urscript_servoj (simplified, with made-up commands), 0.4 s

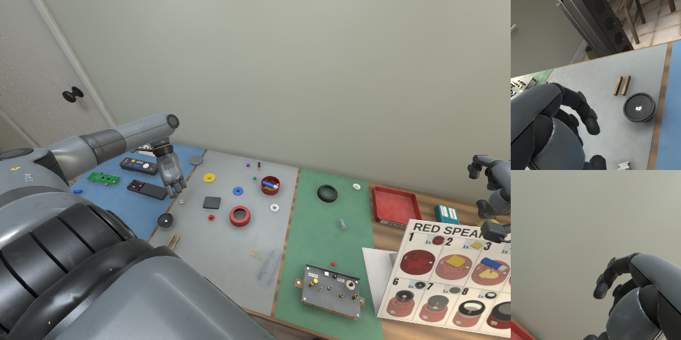R joints 31 77 -41 132 17 -48 59, 591 -181 1164, 49 0 -87, 82 34 46, 26, tips 17 17 108, 27 75 109, 6 44 74, -13 40 67. L joints -7 77 -9 82 110 -95 -126, 318 539 907, -1 -1 -100, 43 90 -1, 12, tips 18 -27 107, 26 -67 109, 6 -44 75, -13 -40 66. Torso joints 762. Base. Camera 114 45 1515, 55 38 -74, 57 -82 0
right: servoj([0.5330, 1.3478, -0.7140, 2.2986, 0.2974, -0.8413, 1.0348])
right: rq_move(187)
right: set_thumb([0.017, 0.017, 0.108])
right: set_index([0.027, 0.075, 0.109])
right: set_middle([0.006, 0.044, 0.074])
right: set_ring([-0.013, 0.040, 0.067])
left: servoj([-0.1172, 1.3444, -0.1580, 1.4361, 1.9153, -1.6648, -2.2052])
left: rq_move(223)
left: set_thumb([0.018, -0.027, 0.107])
left: set_index([0.026, -0.067, 0.109])
left: set_middle([0.006, -0.044, 0.075])
left: set_ring([-0.013, -0.040, 0.066])
set_torso([0.762])
set_base([0.000, 0.000, 0.0000])

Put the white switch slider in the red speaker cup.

right: servoj([0.5322, 1.3477, -0.7139, 2.2990, 0.2964, -0.8412, 1.0353])
right: rq_move(185)
right: set_index([0.026, 0.075, 0.109])
right: set_middle([0.006, 0.044, 0.075])
right: set_ring([-0.013, 0.040, 0.066])
left: servoj([-0.0252, 1.2126, -0.2605, 1.3040, 1.7960, -1.6291, -2.2720])
left: rq_move(222)
left: set_thumb([0.017, -0.027, 0.108])
left: set_index([0.026, -0.066, 0.108])
left: set_middle([0.006, -0.044, 0.074])
left: set_ring([-0.013, -0.040, 0.067])
set_base([0.000, 0.000, 0.0004])
